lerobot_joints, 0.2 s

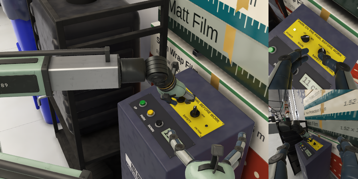R joints 42 89 96 85 -98 0, 569 -310 1154, 54 83 -9, 84 -55 -2, 126, tips 0 -75 146, 12 74 147, -12 74 147. L joints -22 89 161 -28 -65 158, 723 18 978, 54 25 -80, 59 -79 15, 24, tips 0 21 145, 12 -20 147, -12 -20 147. Torso joints 672. Camera 213 -712 1666, 34 73 -59, 90 -43 -2
{"right_j1.pos": 41.6, "right_j2.pos": 89.4, "right_j3.pos": 96.2, "right_j4.pos": 84.8, "right_j5.pos": -98.5, "right_j6.pos": -0.3, "right_grip.pos": 100, "right_thumb_x.pos": 0.0, "right_thumb_y.pos": -74.9, "right_thumb_z.pos": 145.6, "right_index_x.pos": 11.5, "right_index_y.pos": 73.6, "right_index_z.pos": 146.7, "right_middle_x.pos": -11.5, "right_middle_y.pos": 73.6, "right_middle_z.pos": 146.7, "left_j1.pos": -21.5, "left_j2.pos": 89.3, "left_j3.pos": 161.3, "left_j4.pos": -28.5, "left_j5.pos": -65.1, "left_j6.pos": 157.6, "left_grip.pos": 19, "left_thumb_x.pos": 0.0, "left_thumb_y.pos": 21.2, "left_thumb_z.pos": 145.3, "left_index_x.pos": 11.5, "left_index_y.pos": -19.9, "left_index_z.pos": 146.8, "left_middle_x.pos": -11.5, "left_middle_y.pos": -20.4, "left_middle_z.pos": 147.1, "t1.pos": 671.6}

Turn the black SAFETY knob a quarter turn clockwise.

{"right_j1.pos": 41.6, "right_j2.pos": 89.4, "right_j3.pos": 96.2, "right_j4.pos": 84.9, "right_j5.pos": -98.5, "right_j6.pos": -0.3, "right_grip.pos": 100, "right_thumb_x.pos": 0.0, "right_thumb_y.pos": -74.9, "right_thumb_z.pos": 145.6, "right_index_x.pos": 11.5, "right_index_y.pos": 73.6, "right_index_z.pos": 146.8, "right_middle_x.pos": -11.5, "right_middle_y.pos": 73.6, "right_middle_z.pos": 146.8, "left_j1.pos": -22.9, "left_j2.pos": 88.2, "left_j3.pos": 212.9, "left_j4.pos": -30.4, "left_j5.pos": -68.6, "left_j6.pos": 165.5, "left_grip.pos": 19, "left_thumb_x.pos": 0.0, "left_thumb_y.pos": 20.6, "left_thumb_z.pos": 145.3, "left_index_x.pos": 11.5, "left_index_y.pos": -20.3, "left_index_z.pos": 146.9, "left_middle_x.pos": -11.5, "left_middle_y.pos": -20.7, "left_middle_z.pos": 146.9, "t1.pos": 671.6}
